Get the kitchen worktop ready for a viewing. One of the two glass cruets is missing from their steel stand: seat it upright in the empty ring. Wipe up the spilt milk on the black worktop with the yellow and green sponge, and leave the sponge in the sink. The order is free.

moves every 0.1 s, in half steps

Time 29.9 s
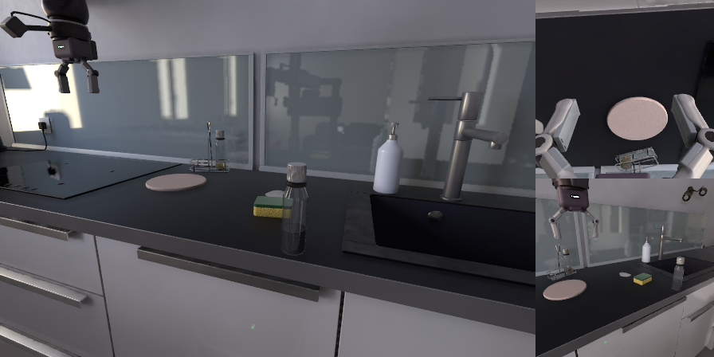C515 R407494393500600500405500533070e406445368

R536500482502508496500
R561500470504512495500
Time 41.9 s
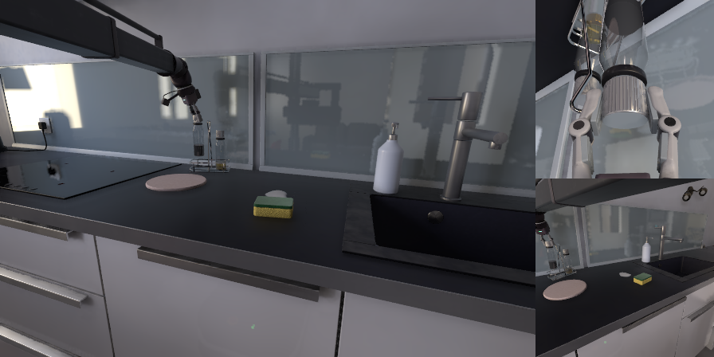C515 R435510519528593522440500580032e420464484

hold
R501498498
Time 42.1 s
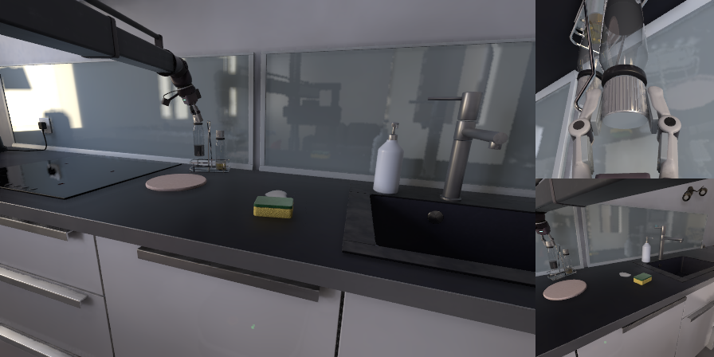C515 R435510519528593522440500580032e420464483

hold
hold
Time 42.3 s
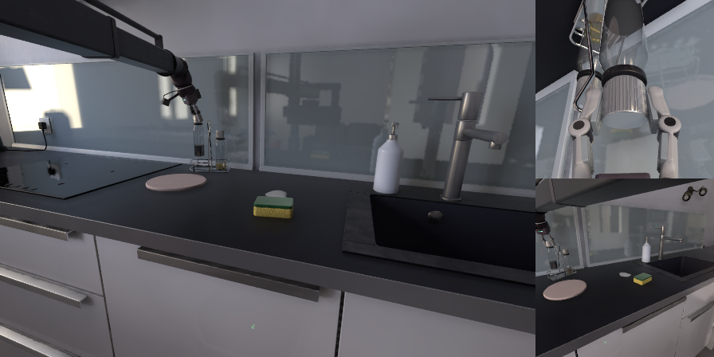C515 R435510519528593522440500580032e420464483

hold
hold
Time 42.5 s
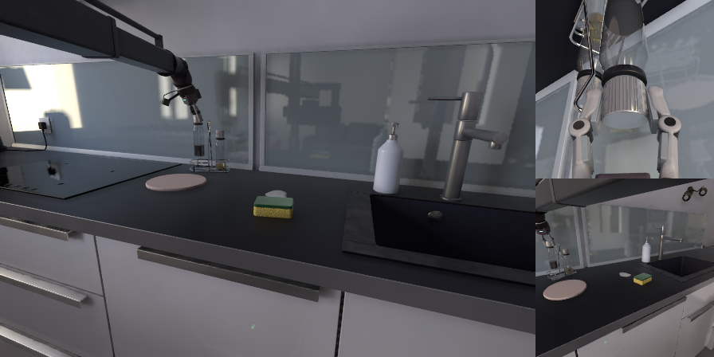C515 R435510519528593522440500580032e420464483

R500508500e499510502
R500526500e499526502
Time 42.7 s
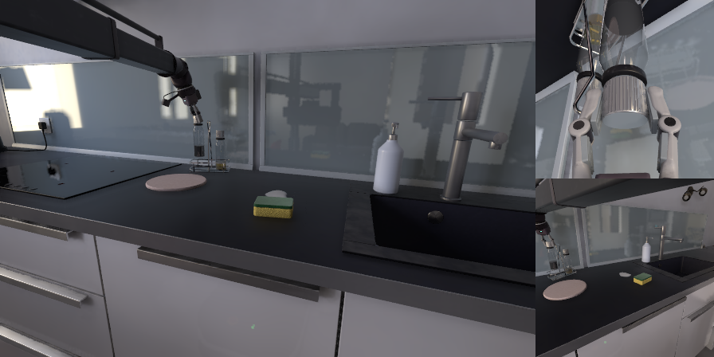C515 R435511519528593522440500580032e420465483

R500542500e501540503
R500550500e501544503
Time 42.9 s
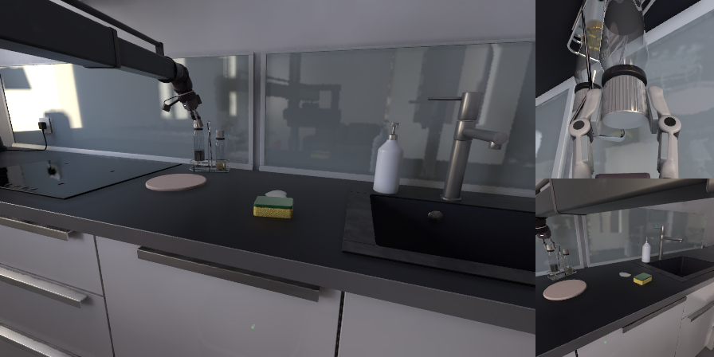C515 R435517519528594522440500580032e420469483

R501550498e501544503
R499544497e500542500
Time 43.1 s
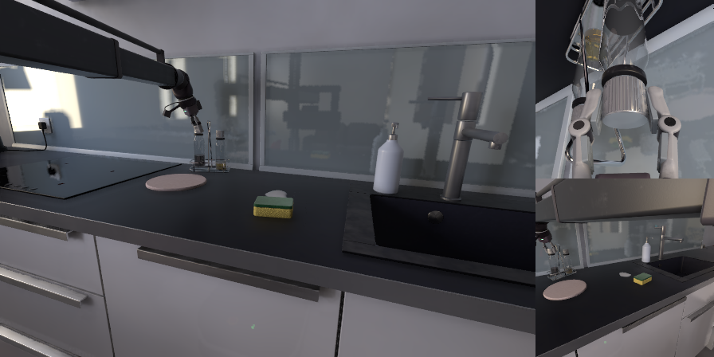C515 R435522519528594521440500580032e420475484

R498530499e498532499
hold
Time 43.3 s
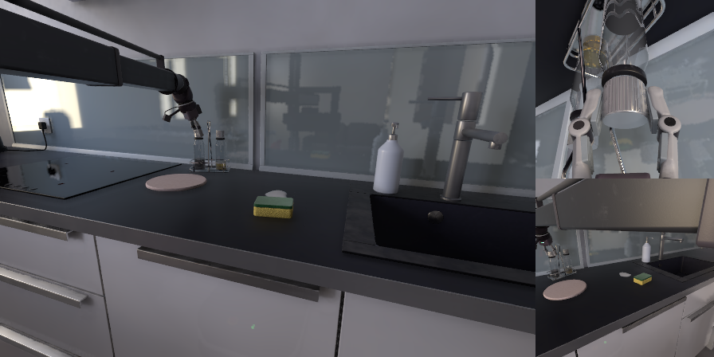C515 R435524519528593522440500580032e420479483

hold
hold
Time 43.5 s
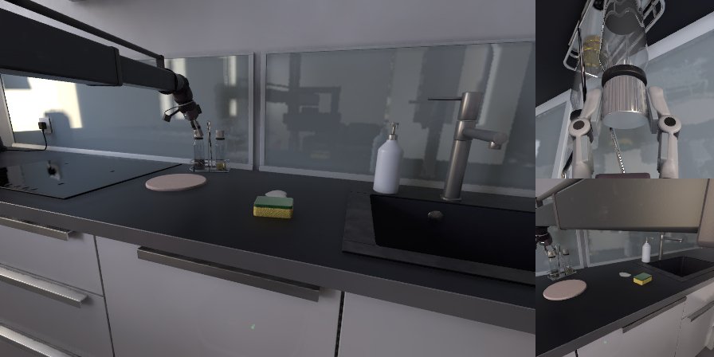C515 R435524519528593522440500580032e420479483

hold
hold
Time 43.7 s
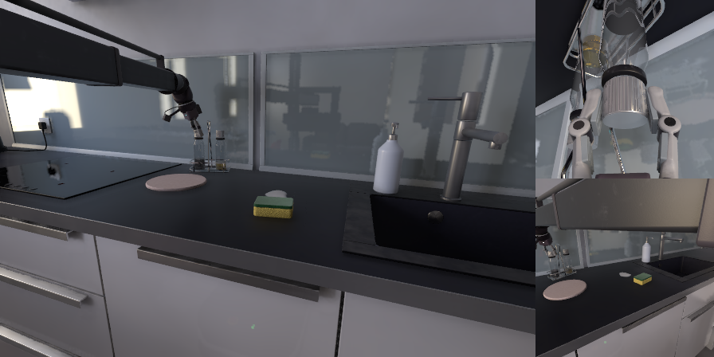C515 R435524519528593522440500580032e420479483

hold
hold
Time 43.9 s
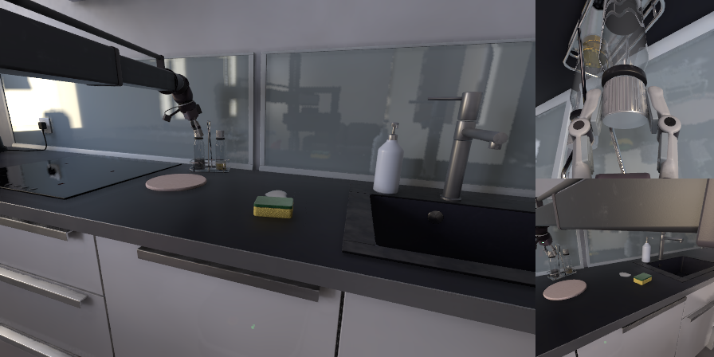C515 R435524519528593522440500580032e420479483

R501500498500500500538
hold
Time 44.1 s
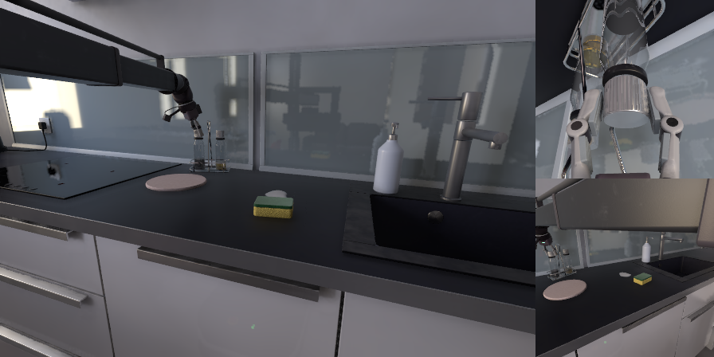C515 R435524519528593522440500580038e420479483

hold
hold
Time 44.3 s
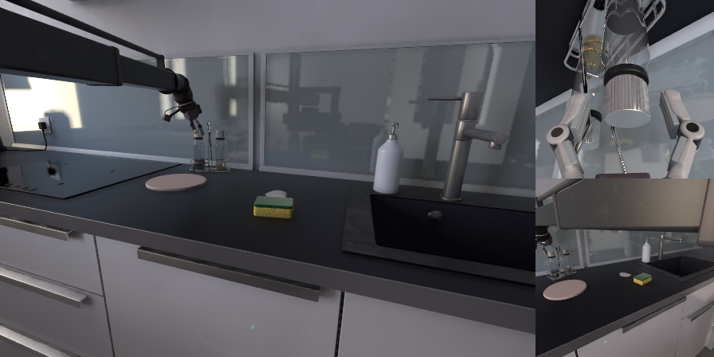C515 R435524519528593522440500580061e420479483

hold
hold
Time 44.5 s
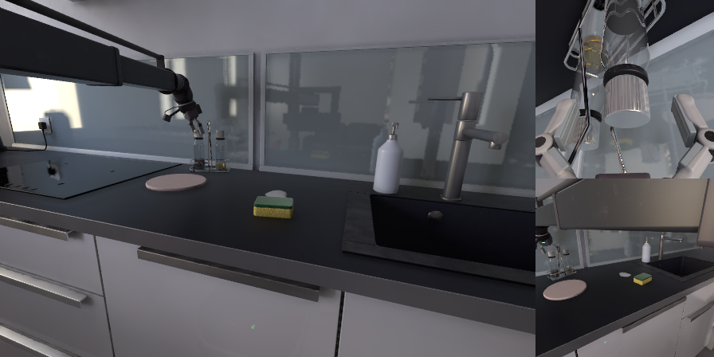C515 R435524519528593522440500580070e420479483

hold
hold
